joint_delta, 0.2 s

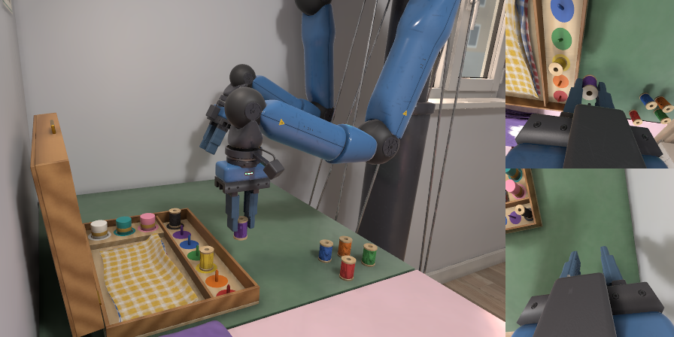R joints -2 -17 135 -1 -90 2, 409 -209 147, 46 0 -89, 0 -100 0, 38. L joints -5 11 99 0 -111 -85, 496 182 94, 0 0 -100, -100 0 0, 26. Torso joints 706. Base. Camera 814 795 410, -46 -84 -29, -88 47 5

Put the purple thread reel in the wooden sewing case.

R500500500501500500500 L452534455503513549495
